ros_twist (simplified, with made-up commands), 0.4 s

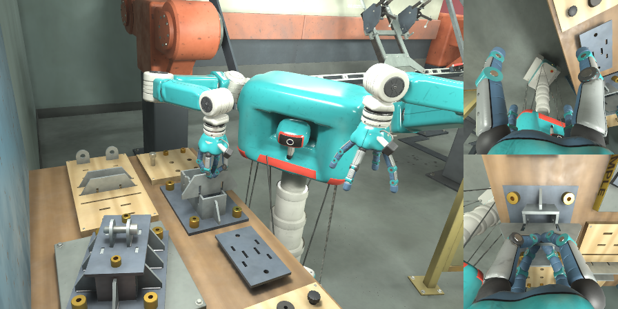R 433 -107 121, -1 -2 -100, 22 -97 2, 5, tips 0 -8 121, 9 0 122, 0 11 122, -10 0 122. L 420 287 242, 0 0 -100, 98 -22 0, 126, tips 0 73 123, 73 0 123, 0 -73 123, -73 0 123. Base. Camera 1209 378 616, -79 -43 -43, -51 86 7

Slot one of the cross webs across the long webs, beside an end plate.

right_twist: {linear: {x: -0.002, y: 0.001, z: -0.048}, angular: {x: 0.00, y: 0.00, z: 0.00}}
right_gripper: {position: 0.000}
right_thumb: {thumb_x: 0.000, thumb_y: 0.000, thumb_z: 0.000}
right_index: {index_x: 0.000, index_y: 0.000, index_z: 0.000}
right_middle: {middle_x: 0.000, middle_y: 0.000, middle_z: 0.000}
right_ring: {ring_x: 0.000, ring_y: 0.000, ring_z: 0.000}
left_twist: {linear: {x: 0.000, y: 0.000, z: 0.000}, angular: {x: 0.00, y: 0.00, z: 0.00}}
left_gripper: {position: 0.126}
left_thumb: {thumb_x: 0.000, thumb_y: 0.000, thumb_z: 0.000}
left_index: {index_x: 0.000, index_y: 0.000, index_z: 0.000}
left_middle: {middle_x: 0.000, middle_y: 0.000, middle_z: 0.000}
left_ring: {ring_x: 0.000, ring_y: 0.000, ring_z: 0.000}
cmd_vel: {linear: {x: 0.000, y: 0.000}, angular: {z: 0.000}}
